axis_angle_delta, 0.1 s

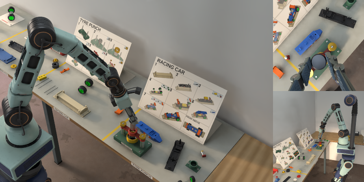R 430 -281 186, 28 -21 -94, -61 -79 0, 39. Base. Camera -517 -988 1414, 60 44 -67, 60 -80 2

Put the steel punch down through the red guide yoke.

position: -0.1 0.1 -1.1; rotation: -0.23 -0.80 0.56 0.1; gripper: 2.8
base: 0.0 0.0 0.0
